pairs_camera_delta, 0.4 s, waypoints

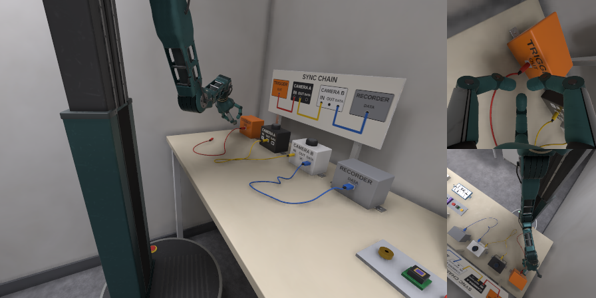R 69 -154 1119, 53 64 55, 73 -1 -69, 21, tips 0 -19 136, 16 9 137, -16 9 137. Base. Camera 377, 4 -92 -38

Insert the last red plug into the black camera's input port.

position x=-55 y=+32 z=-30 rotation rx=-0.6 ry=-21.9 rz=-8.7 thumb thumb_x=+0 thumb_y=+0 thumb_z=+1 index index_x=+0 index_y=+0 index_z=+0 middle middle_x=+0 middle_y=+0 middle_z=+0 | base forward=+0 left=+0 turn_left=+0.0
